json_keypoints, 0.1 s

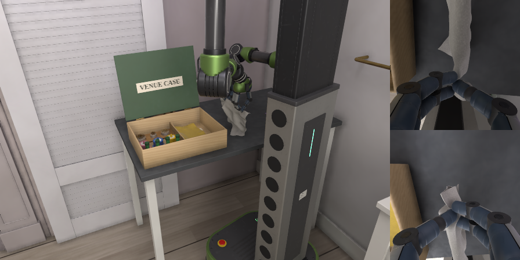R 395 -102 150, 0 -1 -100, -22 -98 1, 0, tips 0 -5 142, 12 4 145, -12 7 144. L 240 -66 151, 0 0 -100, -22 -98 0, 0, tips 0 5 142, 12 -5 144, -12 -7 145. Base. Camera -668 861 715, 72 -51 -46, -60 -80 -4
{"right": {"points": [395.0, -101.5, 270.3, 396.9, -92.4, 150.2, 392.4, -111.9, 150.3], "thumb": [0.0, -5.5, 142.3], "index": [11.5, 4.0, 144.7], "middle": [-11.5, 6.7, 144.4]}, "left": {"points": [240.2, -66.0, 271.0, 237.5, -75.4, 151.0, 241.9, -55.9, 151.0], "thumb": [0.0, 5.1, 141.9], "index": [11.5, -5.2, 144.1], "middle": [-11.5, -7.0, 144.5]}, "base": [0.0, 0.0, 0.000]}

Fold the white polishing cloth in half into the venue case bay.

{"right": {"points": [392.4, -115.4, 230.6, 394.7, -106.3, 110.6, 390.2, -125.8, 110.7], "thumb": [0.0, 17.3, 128.4], "index": [11.5, -14.6, 134.3], "middle": [-11.5, -12.0, 135.0]}, "left": {"points": [236.5, -78.9, 229.6, 234.0, -88.7, 109.7, 238.3, -69.1, 109.6], "thumb": [0.0, -16.6, 128.1], "index": [11.5, 12.5, 134.3], "middle": [-11.5, 12.1, 134.3]}}
